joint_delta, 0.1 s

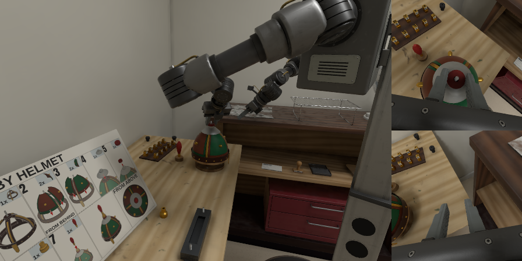R joints 62 43 -103 122 -23 -69 -65, 495 -186 186, 69 12 -72, 17 -98 0, 29. L joints 58 33 -81 119 -56 -51 -67, 497 88 216, 50 -36 -79, -58 -81 0, 30. Torso joints 914. Base. Camera -80 914 524, 59 -74 -33, -78 -63 1

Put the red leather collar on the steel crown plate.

R500500500500501500500500 L500498499500496496508518 B500500500
